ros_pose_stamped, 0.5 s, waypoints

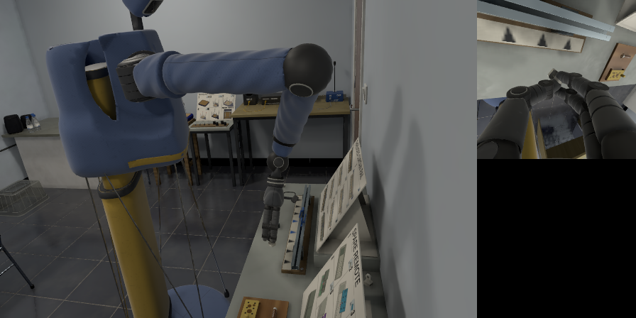R 430 -363 83, -23 -31 -92, -22 -91 36, 0, tips 0 -3 174, 15 8 177, -15 5 176. Base. Camera 288 -1400 798, 6 93 -37, 99 -10 -10
pose: {position: {x: 0.4304, y: -0.3630, z: 0.0833}, orientation: {x: 0.972, y: -0.130, z: -0.094, w: 0.170}}
gripper: {position: 0.0000}
thumb: {thumb_x: 0.0000, thumb_y: -0.0030, thumb_z: 0.1742}
index: {index_x: 0.0152, index_y: 0.0084, index_z: 0.1773}
middle: {middle_x: -0.0152, middle_y: 0.0051, middle_z: 0.1758}
base: {forward: 0.0000, left: 0.0000, turn_left: 0.000}

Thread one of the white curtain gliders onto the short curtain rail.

pose: {position: {x: 0.4574, y: -0.4963, z: 0.1033}, orientation: {x: 0.976, y: 0.103, z: -0.036, w: 0.190}}
thumb: {thumb_x: 0.0000, thumb_y: 0.0184, thumb_z: 0.1617}
index: {index_x: 0.0152, index_y: -0.0101, index_z: 0.1678}
middle: {middle_x: -0.0152, middle_y: -0.0099, middle_z: 0.1679}
base: {forward: 0.0000, left: 0.0001, turn_left: 0.000}
